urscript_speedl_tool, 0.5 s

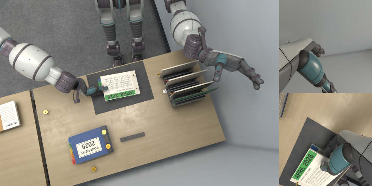R -200 1140 241, 87 46 18, -45 89 -9, 16, tips 21 40 153, 30 76 154, 6 77 154. L 339 665 174, -7 -56 -83, -100 -2 9, 119, tips 21 14 152, 30 -130 154, 6 -130 154. Base. Camera 1189, 1 98 19, 100 -1 0

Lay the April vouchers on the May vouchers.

speedl(in_tool([0.002, 0.022, -0.027, -0.28, 0.02, -0.02]), a=5) # right
rq_move(221) # right
set_thumb([0.000, 0.000, 0.000]) # right
set_index([-0.002, -0.003, 0.002]) # right
set_middle([0.000, -0.002, 0.000]) # right
speedl(in_tool([0.000, 0.000, 0.000, 0.00, 0.00, 0.00]), a=5) # left
rq_move(0) # left
set_thumb([0.000, 0.000, 0.000]) # left
set_index([0.000, 0.000, 0.000]) # left
set_middle([0.000, 0.000, 0.000]) # left
set_base([0.000, 0.000, 0.000])
